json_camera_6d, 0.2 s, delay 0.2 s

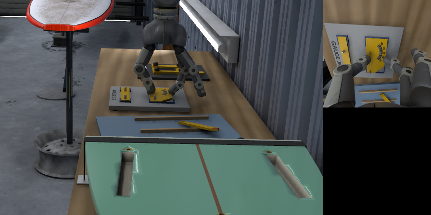R 2 -55 1403, -4 95 31, 100 2 7, 33, tips 0 -29 176, 30 99 174, 0 27 178, -30 99 174. Camera 414, 5 -95 -30
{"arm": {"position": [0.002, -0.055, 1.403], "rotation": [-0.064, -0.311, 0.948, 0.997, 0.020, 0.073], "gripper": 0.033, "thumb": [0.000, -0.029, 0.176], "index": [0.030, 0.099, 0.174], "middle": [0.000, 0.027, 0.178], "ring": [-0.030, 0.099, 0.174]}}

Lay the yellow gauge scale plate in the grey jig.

{"arm": {"position": [0.002, -0.055, 1.403], "rotation": [-0.064, -0.311, 0.948, 0.997, 0.019, 0.073], "gripper": 0.045, "thumb": [0.000, -0.036, 0.176], "index": [0.030, 0.124, 0.157], "middle": [0.000, 0.033, 0.178], "ring": [-0.030, 0.124, 0.157]}}
